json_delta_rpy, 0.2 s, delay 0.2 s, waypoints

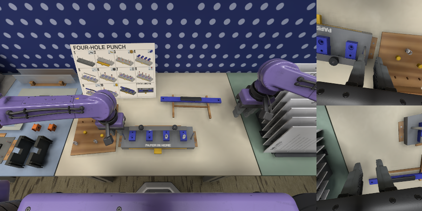R 409 -324 217, 0 0 -100, 0 100 0, 29. L 368 172 133, 0 -1 -100, 0 100 -1, 21. Base. Head 0 57. Camera 120 0 722, 54 0 -84, 0 -100 0

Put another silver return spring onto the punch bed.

{"right": {"position": {"x": -1.1, "y": 0.8, "z": -0.7}, "rotation": {"roll": -0.1, "pitch": 0.0, "yaw": 0.0}, "grip": 0.32}, "left": {"position": {"x": 0.5, "y": 64.4, "z": -28.4}, "rotation": {"roll": 0.5, "pitch": 0.3, "yaw": 0.0}, "grip": 0.22}, "base": {"forward": 0.1, "left": 0.0, "turn_left": 0.0}}
